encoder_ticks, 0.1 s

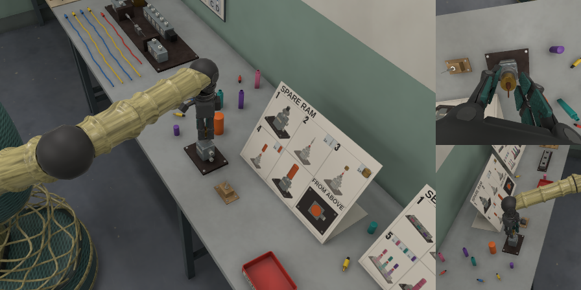R joints 127 22 55 86 126 77 50, 809 -56 134, 0 0 -100, 3 100 0, 38. Torso joints 407. Base. Camera 702 -1033 1130, 10 67 -74, 99 -15 0
3494,2301,2674,3027,3487,2921,2619,38,407,0,0,2048

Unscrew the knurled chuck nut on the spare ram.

3524,2281,2623,3028,3529,2889,2896,38,407,0,0,2048
